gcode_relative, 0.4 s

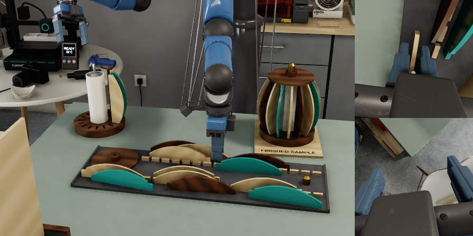R 549 23 1072, 3 53 -85, 85 43 31, 94. L 265 653 891, 0 0 -100, 52 85 0, 17. Base. Camera 755 1780 1593, -28 -85 -43, -94 33 -2

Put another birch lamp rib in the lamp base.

T2 G91 G1 X0.6 Y-0.6 Z0.2 A0.0 B0.0 C0.0 S0.0
